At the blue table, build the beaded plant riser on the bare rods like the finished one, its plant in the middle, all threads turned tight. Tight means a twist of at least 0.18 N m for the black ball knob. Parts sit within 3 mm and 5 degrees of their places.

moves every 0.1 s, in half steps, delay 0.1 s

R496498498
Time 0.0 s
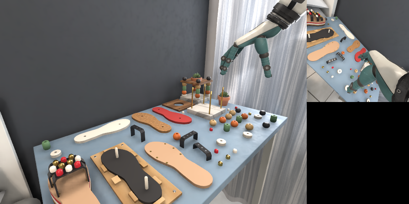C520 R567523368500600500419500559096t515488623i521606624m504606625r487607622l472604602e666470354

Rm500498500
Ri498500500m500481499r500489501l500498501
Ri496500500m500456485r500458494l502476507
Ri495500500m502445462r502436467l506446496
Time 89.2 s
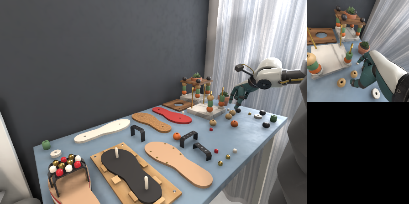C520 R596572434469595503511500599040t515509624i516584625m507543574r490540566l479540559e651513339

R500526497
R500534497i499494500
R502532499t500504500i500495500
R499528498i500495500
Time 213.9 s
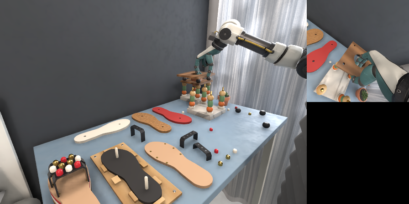C520 R562537451500600500436500577035t515519624i523570626m506570625r490542557l478542551e639518384

R566534452
R547536463
R528532477
R512522489
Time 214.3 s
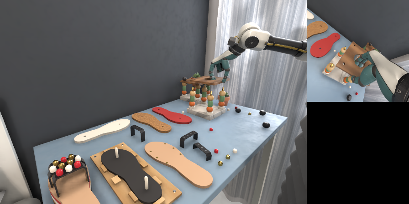C520 R578543441500600500436500577035t515519624i523570626m506570625r490542556l478542551e663511383

hold
hold
hold
hold
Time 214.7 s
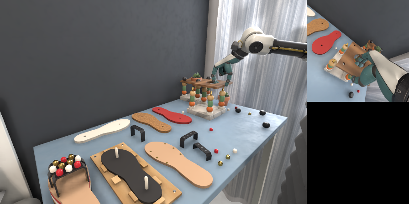C520 R580547439500600500436500577035t515519624i523570626m506570625r490542556l478542551e666511381

hold
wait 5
R490498493501500502500
R482500489
R475502483502498503500
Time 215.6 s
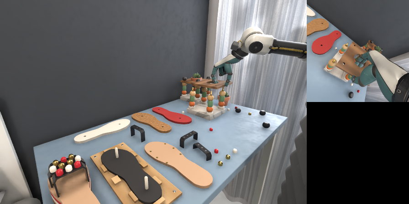C520 R580547439500600500436500577035t515519624i523570626m506570625r490542556l478542551e665512381

R471502481502498503500
R474502482501498504500
R481500487
R490502493501500502500
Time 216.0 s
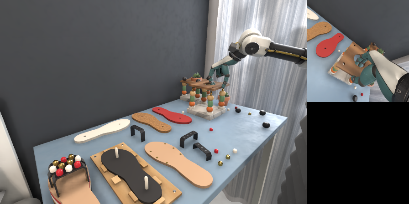C520 R576548436498600500436498577035t515519624i523570626m506570625r490542556l478542551e659518375

R496504495
R499504498
R499504498
R499504498
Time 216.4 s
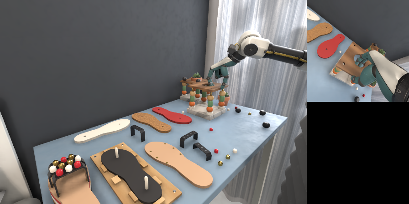C520 R574549435497600501436498576035t515519624i523570626m506570625r490542556l478542551e657520373

R499504498
R499502498
R499502498
hold
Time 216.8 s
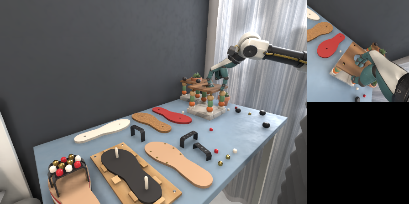C520 R574550435497600501435498576035t515519624i523570626m506570625r490542556l478542551e657520373

hold
hold
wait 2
R499504498
R499512498
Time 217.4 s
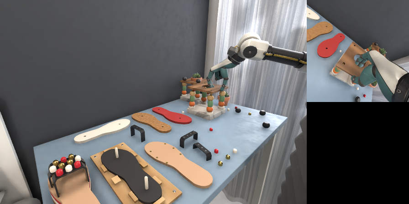C520 R574551435497600501435497576035t515519624i523570626m506570625r490542556l478542551e657520372

R499516498
R498514497
R498508497
hold
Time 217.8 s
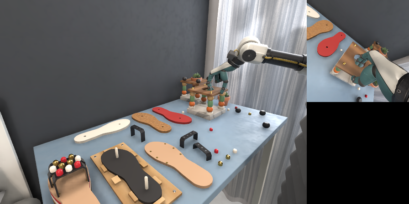C520 R574554435497600501436497576035t515519624i523570626m506569625r490542556l478542551e656521371

hold
Rt501508499i500495499m500496499
R499496498t499500500i500499500m500499500
R499482498t500498500i500502500m500502500
R499468498t500496500i500504500m500504500
R504462495500502500500t500491500i500513500m500512500r500499502l500499501
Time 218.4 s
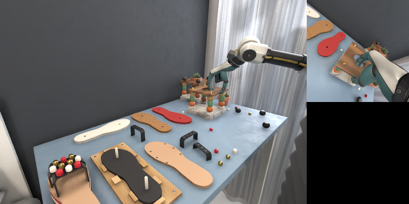C520 R574553435497600501436498576038t515517625i524571626m506570626r490542556l478542551e656521371

R511466487t500493500m500512500r500497503l501498505
R525486477499506498500t500496500i500508500m500508500r500499506l500499503
R538506464499508498500r500499504l501498505
R555526453499510498500r500500503l500499504
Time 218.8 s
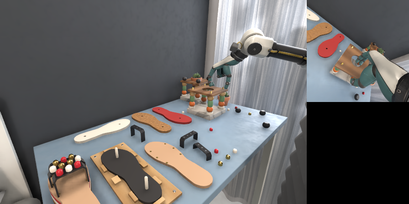C520 R576548433497600501437497577056t515510625i524582626m506582625r490540558l478540554e661518374

R565534443500512497500r500500502
R570540436500514497500r500500502
R572542435499516498500r500500502l501500501
R572544435499516498500m501500500r500500502l501500501
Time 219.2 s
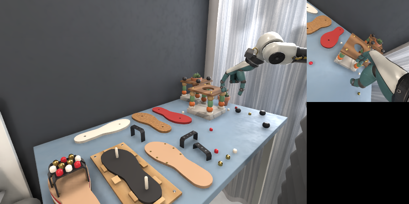C520 R590554422498600501444498583058t515510624i524584626m506583625r490540563l478539558e677512366

R573542437499514498500r500500502
R568542438499514498500r500500502
R565540440499514498500
R555536450499512498500
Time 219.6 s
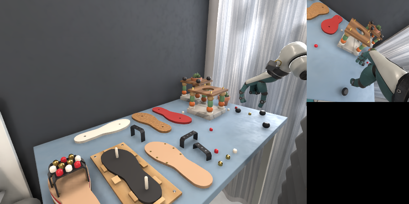C520 R604562411499600500452499588058t515510624i524583626m507583625r490540565l479539559e690506353

R543532461499510498500
R525532477
R511530487
R501518494
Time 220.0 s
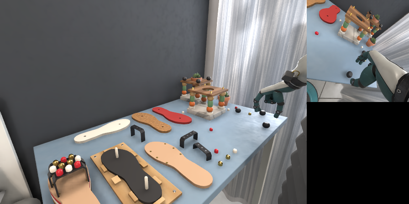C520 R615571401499600500460500591058t515510624i524583626m507583625r490540566l479539559e694503342

hold
R497498500
hold
hold
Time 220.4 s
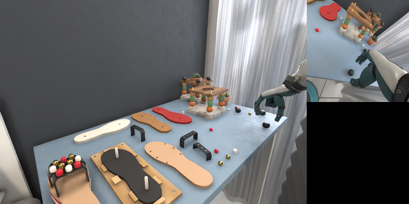C520 R616573400499600500460500591058t515510624i524583626m507583625r490540566l479539559e693504339

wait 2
R496498501
hold
R496498501
hold
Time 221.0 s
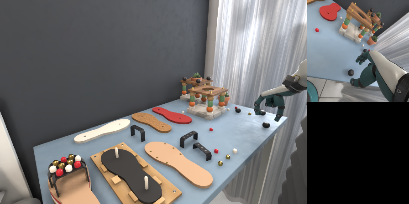C520 R616573401499600500460500591058t515510624i524583626m507583625r490540566l479539559e693504339

hold
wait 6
R498512497t500505500i500496500m500495500
R499526496
R499532496i500496500m500495500
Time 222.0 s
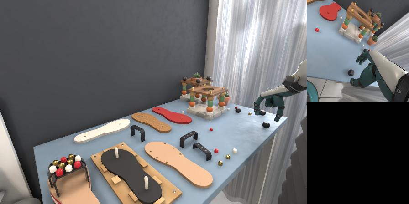C520 R616573401499600500459500591058t515510624i524583626m507583625r490540566l479539559e693505339

R498532497t500504500i500495500m500495500
R499530498502500499500t500504500i500495500m500495500
R499524498t500504500i500494500m500495500
R497512500t500504500i500494500m500495500
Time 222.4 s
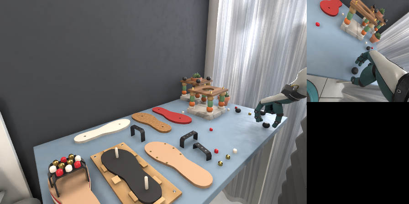C520 R616580400500600500460500591046t515516625i524577626m507576625r490540566l479539559e689509334

Rt500504500i500493500m500495500
R497500500t500504500i500493500m500495500
Rt500505500i500493500m500494500
Rt500505500i500493500m500494500
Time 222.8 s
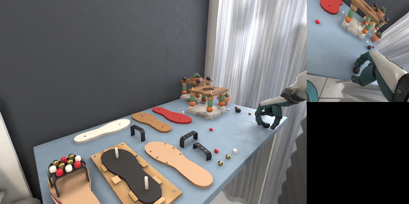C520 R616583400500600500460500591032t515521625i524568626m507569625r490540566l479539559e688510333

Rt500505500i500493500m500494500
Rt500505500i500493500m500494500
Rt500501500m500494500
Rt500506499i499497499m499498499
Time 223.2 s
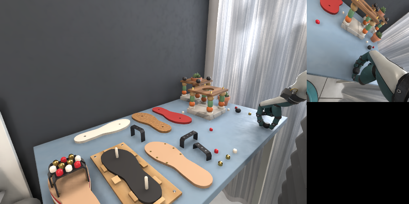C520 R616583400500600500460500591021t515525625i524561626m507562626r490540566l479539559e688510333

Rt501512497i499496498m499497498r500500498l500500498
Rt502517495i499495497m499496497r500500497
R497486500i499494497l501500497
R496468501t501515496i499491497m500492497r500500497
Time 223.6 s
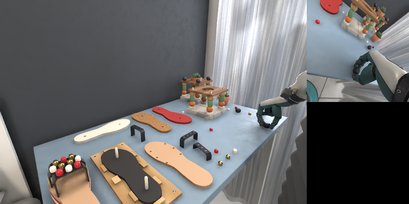C520 R616583400500600500460500591020t515526625i524560626m506562626r490540565l479539558e688510333

R488452507500496500500t501513497r500500497l501501498
R472442516500490500500r500500497l500500498
R450438527500482500500
R429436539499472498500t501515496i498493498m500493497r500500497l500500498
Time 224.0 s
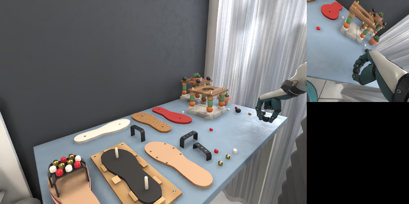C520 R614575401500600501457499590018t515527624i524559625m506561625r490540561l479540555e691507338

R415432547499468498500
R411430550500466500500
R412430549500466500500r500501498l500501498
R412430549500464500500
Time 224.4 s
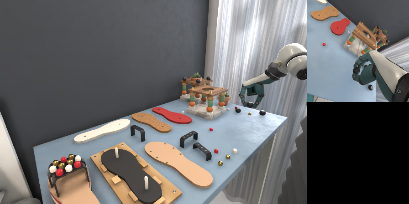C520 R598562410500600500439500579019t515527624i524559626m507561625r491540559l479540553e686509356

R412432549500464500500
R411434550500462500500r499501499l500501499
R409442552500460500500
R405452557500454500500
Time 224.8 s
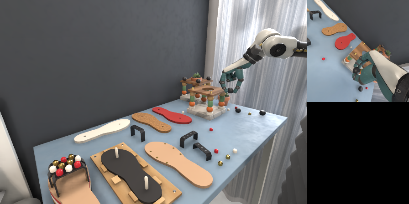C520 R581548420501600500420500561019t515527624i524559626m507561625r490541557l478541551e673511374

R402462559500446500500r500502499
R403468561501440502500
R416470554501442502500
R435474543501450502500
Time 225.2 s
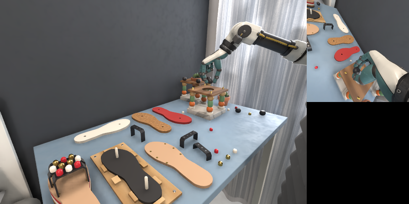C520 R561541432501600500404501528019t515527624i524559626m507561625r490543556l478542551e647516385

R457478529501460502500
R473484520501470502500
R479490518501470502500
R475496523501458502500
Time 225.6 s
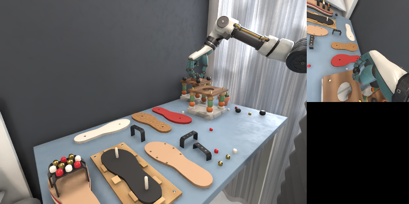C520 R551537440500600500400500498019t515527624i524559626m507561625r490543556l478542551e630513391

R474504529500446500500
R478514528500438500500
R485522523503438500500
R491526521503440500500
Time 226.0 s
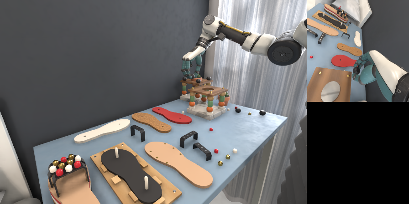C520 R546538445500600500407500463019t515527624i524559626m507561625r490543556l478542551e615506396

R496526515502452499500
R499524508500466500500
R501518502500480500500
R502508499t502515496
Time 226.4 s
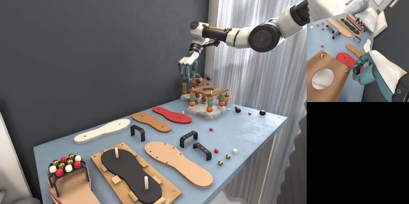C520 R544545449500600500425500434019t515527624i524559626m507561625r490543556l478542551e600495400

hold
hold
hold
hold
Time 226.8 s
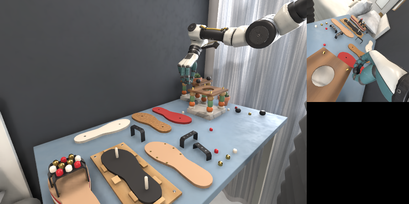C520 R544546450500600500428500431019t515527624i524559626m507561625r490543556l478542551e598493401

R502496493
R504494492
hold
hold
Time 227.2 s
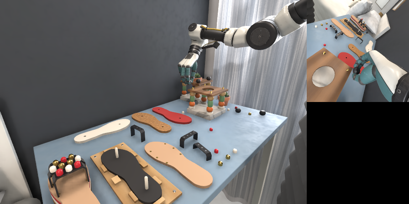C520 R545546449500600500428500431019t515527624i524560626m507561625r490543556l478542551e599494400

hold
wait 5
R504498495
R510500490501500502500
R517504483
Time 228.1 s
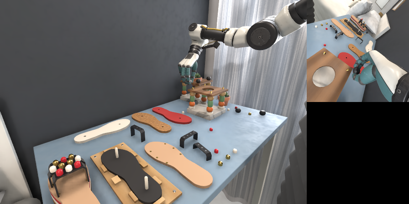C520 R545546449500600500428500431019t515527624i524560626m507561625r490543556l478542551e599495400

R520504480500500503500
R520504480500500503500
R512504486
R504506492
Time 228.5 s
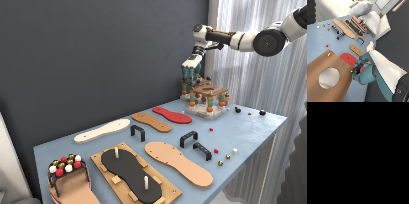C520 R548547446499600500428499431019t515527624i524560626m507561625r490543556l478542551e606500399

R499504496
R500504497
R500506497
R500506497
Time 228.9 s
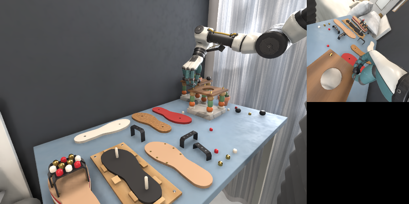C520 R549549446498600500428499431019t515527624i524560626m507561625r490543556l478542551e607501398

R500502497
hold
hold
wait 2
R502496499501536502500
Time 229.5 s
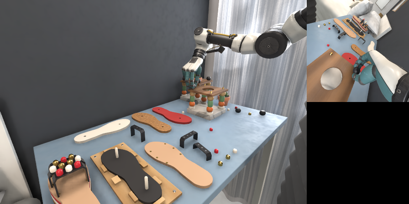C520 R549551446498600500428499431018t516527624i524559626m507561625r490543556l478542551e607501398

R502496499501574502500
R503498498500594500500
R502496499500602500500
R500496500500608500500
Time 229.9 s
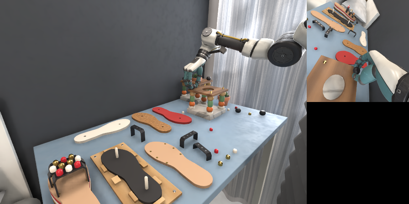C520 R549551446498600501406499465018t515528624i524560626m507562626r490543556l478542551e619510394

R500496500501608502500
R500496500501608502500
R503496500502608499500
R503496500502612499500
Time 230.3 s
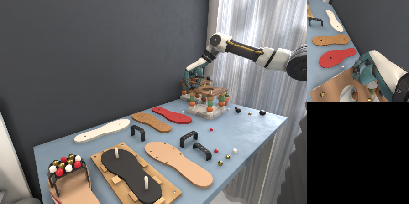C520 R548551446499600501408498539018t516528624i524560626m507562626r490543556l478542551e626520382

R503496500502616499500
R504496499500618497500
R506496501500622497500
R506496501500622497500
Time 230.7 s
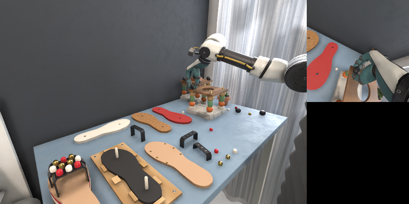C520 R549551446500600501465499594018t516528624i524560626m507562625r490543556l478542551e611525368

R506496498502624499500
R506496498502624496500
R505496496500618497500
R505496496502608499500
